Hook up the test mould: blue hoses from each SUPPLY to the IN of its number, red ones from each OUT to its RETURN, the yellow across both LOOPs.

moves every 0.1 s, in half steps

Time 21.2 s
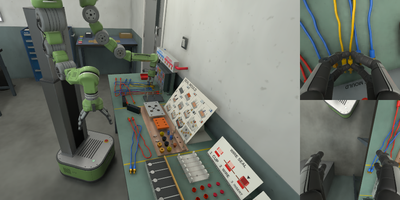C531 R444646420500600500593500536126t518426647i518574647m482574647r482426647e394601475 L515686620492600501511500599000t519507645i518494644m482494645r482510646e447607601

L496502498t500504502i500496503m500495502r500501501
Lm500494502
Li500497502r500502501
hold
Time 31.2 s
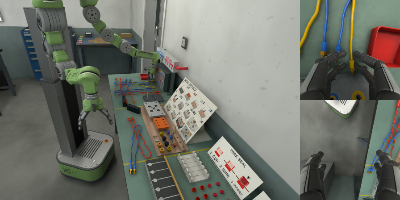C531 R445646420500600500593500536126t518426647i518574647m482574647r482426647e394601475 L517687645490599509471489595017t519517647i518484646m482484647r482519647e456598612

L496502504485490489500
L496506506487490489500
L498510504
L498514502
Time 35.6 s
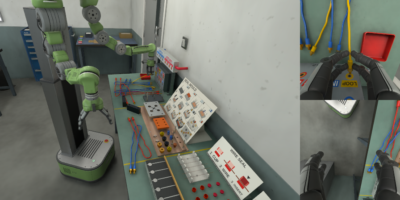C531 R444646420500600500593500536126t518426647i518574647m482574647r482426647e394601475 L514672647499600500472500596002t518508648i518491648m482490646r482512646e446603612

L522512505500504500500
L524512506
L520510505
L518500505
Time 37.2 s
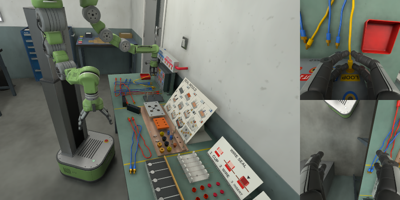C531 R445646420500600500593500536126t518426647i518574647m482574647r482426647e394601475 L521674649499600500474500597002t518508648i518491648m482490646r482512646e454597615

L494498498
L494498498
hold
hold
L496498498i500540473m500535478r500464478
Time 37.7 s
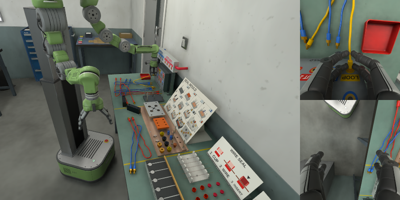C531 R445646420500600500593500536126t518426647i518574647m482574647r482426647e394601475 L521674649499600500474500597002t518508648i518491648m482490646r482512646e453597615

L498498498t500479487i500530481m500526485r500473485
Lt500497496i500508494m500507496r500491496
Lt500509498i500492498m500493500r500505500
Lt500511499i500489499m500491500r500507500
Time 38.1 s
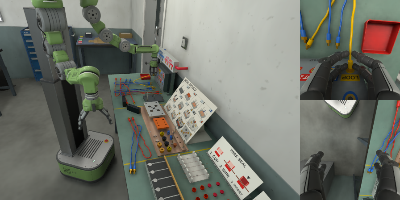C531 R444646420500600500593500536126t518426647i518574647m482574647r482426647e394601475 L521674649499600500474500597007t519512646i518489645m482487645r482514646e454597615

Lt500511500i500487500m500490501r500508500
L498498500t500505501i500493501m500494501
L496494500i500498501m500498501r500502501
L486484497t500499500
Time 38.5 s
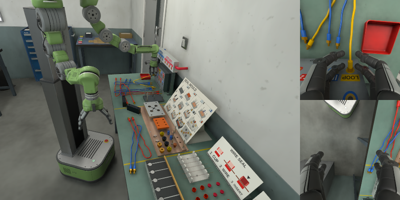C531 R445646420500600500593500536126t518426647i518574647m482574647r482426647e394601475 L521673649499600500474500597024t519520647i518480647m482480647r482521646e453597615

L479476491500502500500t500499500m500501500r500499500
L473472478500506502500
L472478466500512504500r500499500
L469502454500516504500e472528472
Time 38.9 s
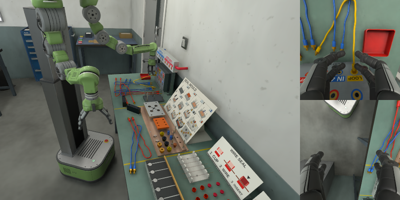C531 R444646420500600500593500536126t518426647i518574647m482574647r482426647e394601475 L515669643498600500480500598023t519519646i518480647m482481647r482520646e448601611

L467526452498516502500e470534472
L472544462498514502500e475526478
L480548475500508502500e487516487
L487540487500504502500
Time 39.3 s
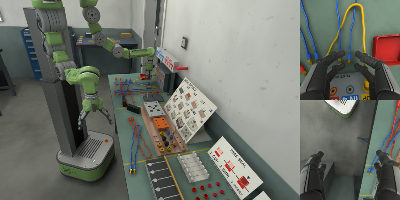C531 R444646420500600500593500536126t518426647i518574647m482574647r482426647e394601475 L510678636496600500489500599023t519519646i518480647m482481647r482519647e442607606

L492524494
hold
hold
hold
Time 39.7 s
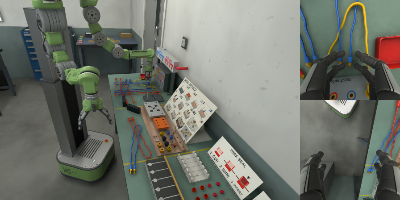C531 R444646420500600500593500536126t518426647i518574647m482574647r482426647e394601475 L509680635496600500489500599023t519519646i518480647m482481647r482519647e441608606

L496512504500504500500
L494526506500508500500
L492532505
L494534504498502500500
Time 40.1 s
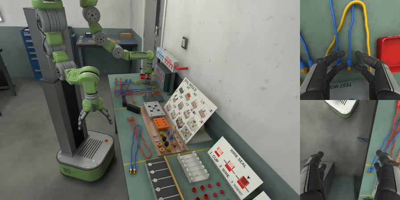C531 R444646420500600500593500536126t518426647i518574647m482574647r482426647e394601475 L509685636496600500493500600023t519519646i518480647m482481647r482519647e442608606

L496530502
L498524502
L498514502500500500500
Lr500501500
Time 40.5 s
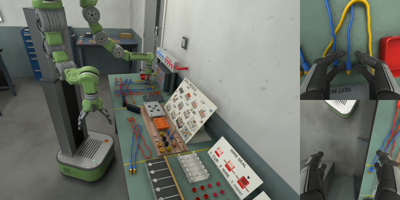C531 R444646419500600500593500536126t518426647i518574647m482574647r482426647e394601475 L509689637496600500493499600023t519519646i518480647m482482646r482518646e442608607

Lm500498501
Lr500502500
Lm500497501r500502501
L496508500
L496506500498500504500m500496502r500502501
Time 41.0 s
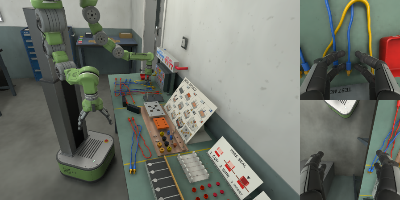C531 R444646419500600500593500536126t518426647i518574647m482574647r482426647e394601475 L509689636496600500493500600023t519519647i518480647m482482646r482518646e442609607

L498500496497502508500
L501494492497502512500m500496502r500503501
L501494482499504510500
L502496476500506504500m500496501
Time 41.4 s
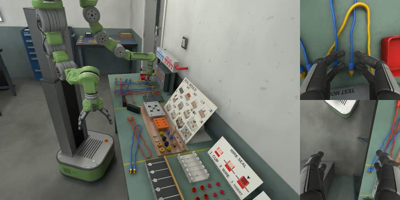C531 R445646420500600500593500536126t518426647i518574647m482574647r482426647e394601475 L509688634490600500496500600023t519519647i518480647m482481647r482520647e445607607

L502496474500506502500
L499498478500506500500
L499498488m500501500r500499500
Lm500502499r500498500
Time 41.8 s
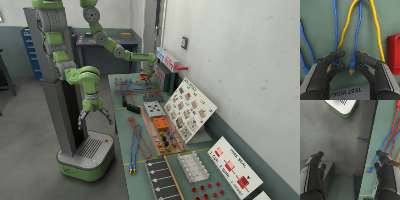C531 R444646420500600500593500536126t518426647i518574647m482574647r482426647e394601475 L509688630490600500499500600023t519519647i518480647m482479648r482521647e445607605

hold
hold
Lr500498499
hold
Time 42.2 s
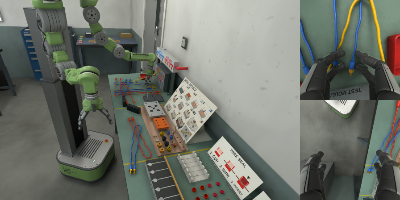C531 R444646420500600500593500536126t518426647i518574647m482574647r482426647e394601475 L509688630490600500499500600023t519519647i518480647m482481647r482520647e445607605

hold
hold
Lr500501500
hold
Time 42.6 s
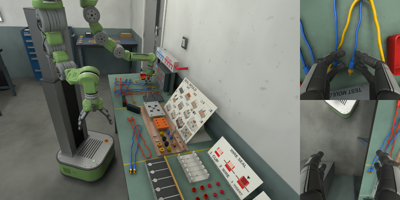C531 R444646420500600500593500536126t518426647i518574647m482574647r482426647e394601475 L509688630490600500499500600023t519519647i518480647m482481647r482519646e445607605

L498498502500508498500
L498498504498518496500
L500502506498520494500r500499500
L500504506500518494500
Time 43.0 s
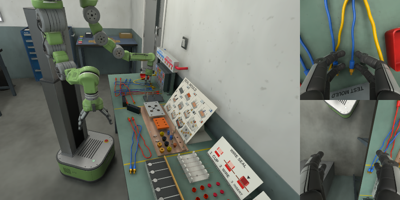C531 R444646420500600500593500536126t518426647i518574647m482574647r482426647e394601475 L509688631493600500509500600023t519519647i518480647m482481647r482520646e443608605

L500508504500512496500
L500510504
L498510502
Lr500501501
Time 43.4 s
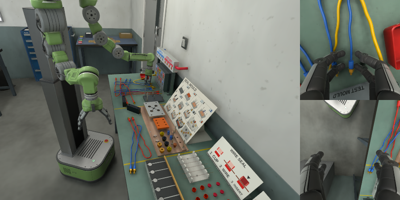C531 R444646419500600500593500536126t518426647i518574647m482574647r482426647e394601475 L510689632496600501515500599023t519519647i518480647m482480646r482518646e443609605

hold
Lm500501501
Lt500497500i500503500m500502501r500499501
Lt500495500i500506500m500504501r500496501
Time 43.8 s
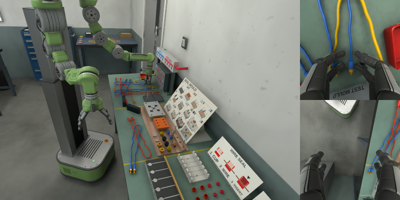C531 R444646419500600500593500536126t518426647i518574647m482574647r482426647e394601475 L510689632496600501515500599020t519518647i518481647m482480646r482518646e443609605

hold
Lt500495500i500506500m500505500r500495500
Lt500495500i500506500m500506500r500494500
Lt500495500i500506500m500506500r500494500
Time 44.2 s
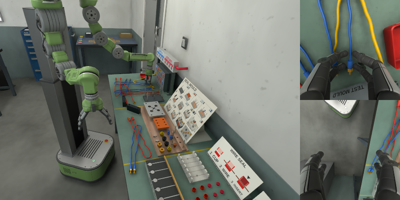C531 R444646419500600500593500536126t518426647i518574647m482574647r482426647e394601475 L510689632496600501515500599007t519512647i518488647m482483647r482514647e443609605

Lt500495500i500506500r500494500
Lt500495500i500506500m500506500r500494500
L494512500500500502500t500495500i500507500m500506500r500494500
Lt500494500i500508499m500503500r500499500
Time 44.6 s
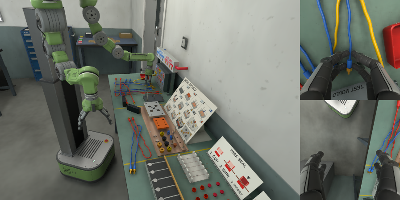C531 R444646419500600500593500536126t518426647i518574647m482574647r482426647e394601475 L510689632497600501515500599002t519509648i518491649m482485648r482512648e443609605

L494512498t500492499i500504498m500501499
Lt500491496i500512494m500510496r500489496
Lt500481490i500527485m500525489r500474488
Lt500473483i500540474m500537479r500463478
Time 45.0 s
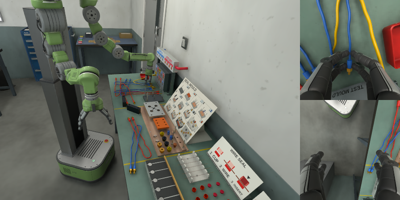C531 R444646420500600500593500536126t518426647i518574647m482574647r482426647e394601475 L510689632496600501515500599001t519508648i518491648m482487646r482511647e443609605

L494508498t500470481i500543470m500539476r500460474
L494494496
L494478496r500461475
L498464500
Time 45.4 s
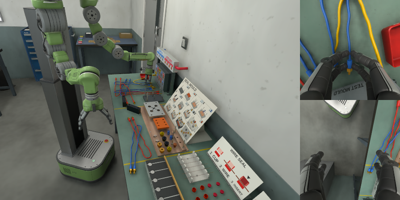C531 R445646420500600500593500536126t518426647i518574647m482574647r482426647e394601475 L510686632495600501515500599001t519508648i518491648m482488646r482510647e442609604

L498466500
L498478500
hold
hold
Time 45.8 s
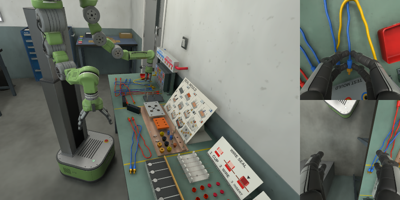C531 R444646420500600500593500536126t518426647i518574647m482574647r482426647e394601475 L510682632495600501514500599001t519508648i518491648m482488646r482510647e441609604

hold
hold
hold
hold
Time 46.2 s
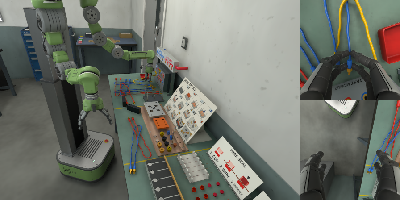C531 R445646420500600500593500536126t518426647i518574647m482574647r482426647e394601475 L510683632495600501514500599001t519508648i518491648m482488646r482510647e441608604

L502486500500494498500
L506476502500488498500
L512472505500478498500
L518472507500468498500
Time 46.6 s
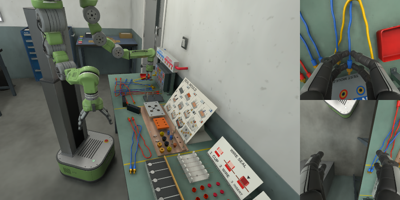C531 R444646420500600500593500536126t518426647i518574647m482574647r482426647e394601475 L512678633496600500502500600001t519508648i518491648m482488646r482510647e442607605

L521472509500464498500
L519472509500466498500
L518474507500470498500
L514480505500474498500
